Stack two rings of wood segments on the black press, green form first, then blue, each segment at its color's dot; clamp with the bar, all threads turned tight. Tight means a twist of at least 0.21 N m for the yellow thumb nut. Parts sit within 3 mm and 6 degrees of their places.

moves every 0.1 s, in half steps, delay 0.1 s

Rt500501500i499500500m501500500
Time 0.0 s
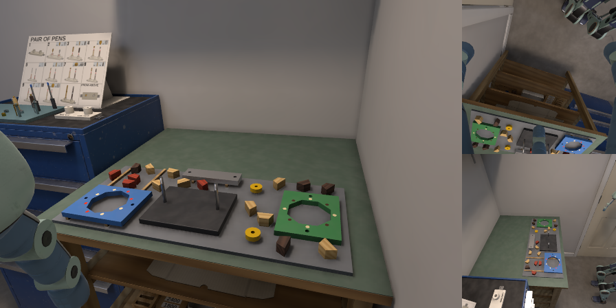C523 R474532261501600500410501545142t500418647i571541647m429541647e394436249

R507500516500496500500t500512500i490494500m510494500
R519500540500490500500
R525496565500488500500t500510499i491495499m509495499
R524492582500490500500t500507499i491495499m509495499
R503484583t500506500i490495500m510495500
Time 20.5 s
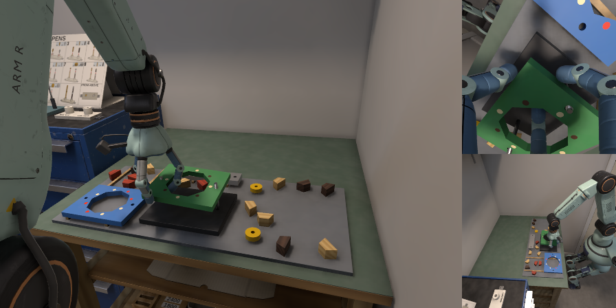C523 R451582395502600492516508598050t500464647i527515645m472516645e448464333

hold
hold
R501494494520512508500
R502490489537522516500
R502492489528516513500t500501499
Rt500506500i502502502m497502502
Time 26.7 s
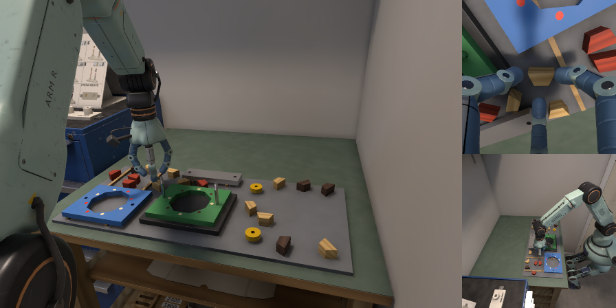C523 R442587425500600499472501596037t500473646i523513646m478513646e445477353

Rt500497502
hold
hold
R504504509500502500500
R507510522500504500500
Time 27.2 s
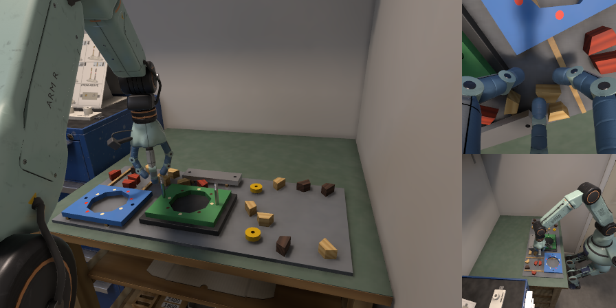C523 R442588425500600500472500596037t500473647i522513647m477513646e445477353

R505514518
R502516506501502502500
R500518500
R499520498t500505500i495497500m503498501
R499516498m506496501
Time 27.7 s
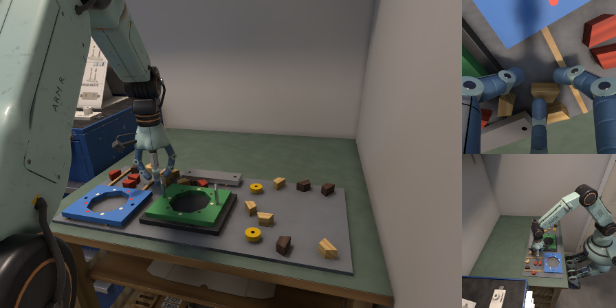C523 R443591429499600500475500597037t500473647i523513647m477513646e446480356

R498516497t500505500i495497500m507496502
R498518497t500505500i496498500m502499501
R497518495m503499501
Rm503499501
Rm502499502
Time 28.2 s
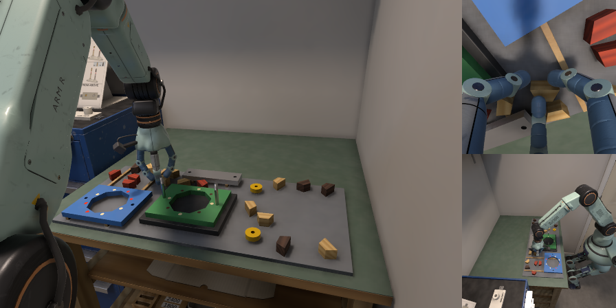C523 R443591429500600502475498597024t500481647i516509647m480511645e446480356

Rt500494500i505503500m499501502
Rt500491500i507504500m496503502
Rm496503502
Rm496503502
R498514497m496503503
R496498498m496503503
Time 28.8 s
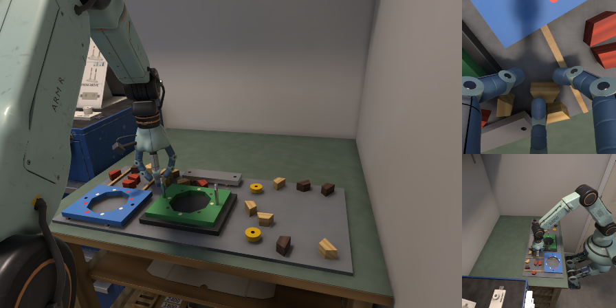C523 R443592429500600502475498597036t500473647i522513647m478512645e446480356

R494480499m496504504
R491476504
R487482506497500499500m501499500
R490490507m502498499
hold
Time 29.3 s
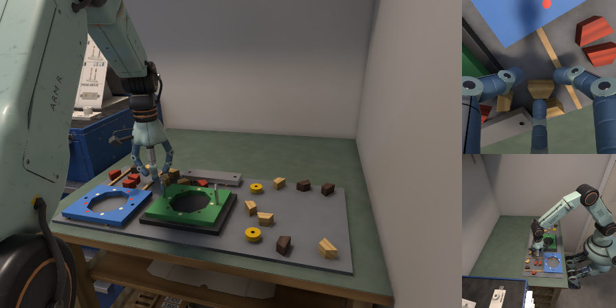C523 R441588429500600500475500597040t500473647i523513647m474516648e445479356

Rm502499499
Rm501499499
R501500502
R510492508
R519484514
R520496515
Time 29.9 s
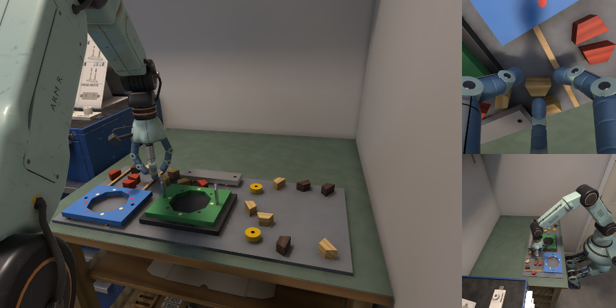C523 R441586430500600500475500597038t500473647i523513647m477513647e445479356

R516514513502498499500
R510514508
hold
hold
hold
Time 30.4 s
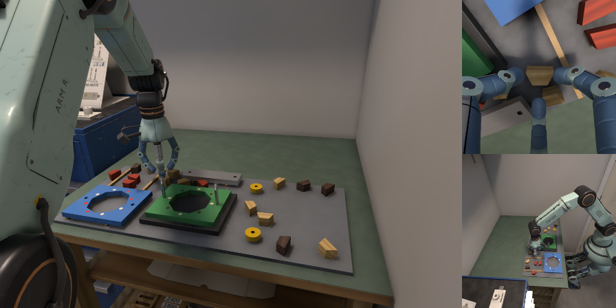C523 R445587433501600500474500596038t500473647i523513647m477513647e446481358

R498512501498500501500
R500524500499502503500
R500528500
R500524500t500505500i495497500m504498500
R500514500
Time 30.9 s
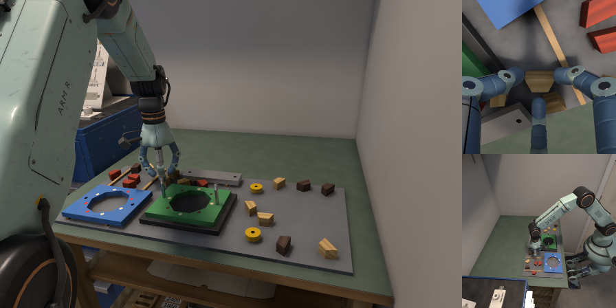C523 R445591433499600500475500597038t500473647i523513647m477513647e447483359

R500506500t500505500i495497500m504498500
Rt500505500i496497500m504497500
Rt500502499i497499499m502499499
Rt500504498i494497497m506496497
Rm506497497
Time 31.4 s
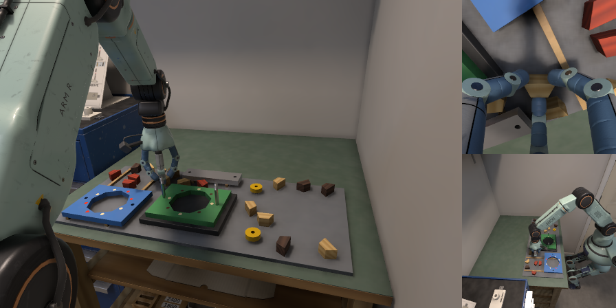C523 R445593433499600500475500597027t500479647i518509647m480512647e447483360

hold
R500484500
R500454500
R505430489500508500500i497501499
R513420472500526500500
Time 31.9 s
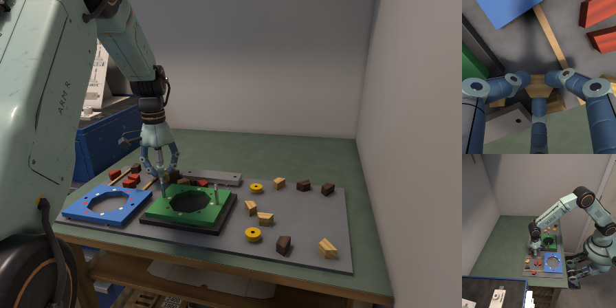C523 R445589433499600500475500597023t500481646i516507645m480511646e447482358

R524426453500546500500m506496497
R532440436498564501500
R535458423497576499500i496502499
R539474418497580499500m505496498
R539498421498580501500
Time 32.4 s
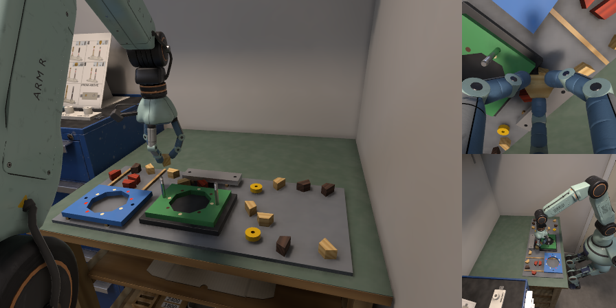C523 R452571419499600501522500598023t500481646i515507645m480511646e449469341

R535528426498574501500
R525550444497556499500i497499499m506497498
R513560472497530499500
R503548491
R501522497500502500500i497500499
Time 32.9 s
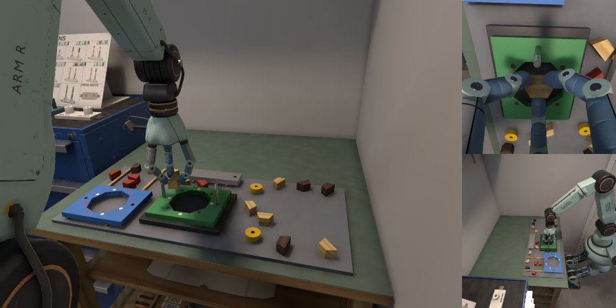C523 R459579403499600500571501570023t500481646i515507645m480511647e451465334

R500504500
R500500500
hold
R498504501499500498500
R498512501499502496500
